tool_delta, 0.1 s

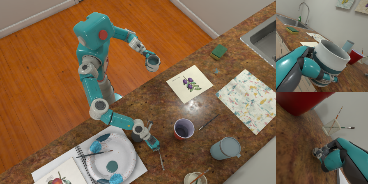R 95 1017 182, 24 95 -22, 70 -32 -63, 0, tips 14 29 53, 11 32 82, 4 29 50, -7 27 44, -15 26 40. L 82 912 618, 16 19 -97, -99 0 -16, 63, tips 9 8 81, 14 -69 82, 2 -67 84, -8 -68 81, -19 -69 67. Camera 1028, 0 90 44, 100 0 0

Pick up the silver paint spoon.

R511479493502500501500t500500500i500502501m500499501r500500500l500500500 L500500500500500500488t502455496i500521503m501519499r500513502l500500500
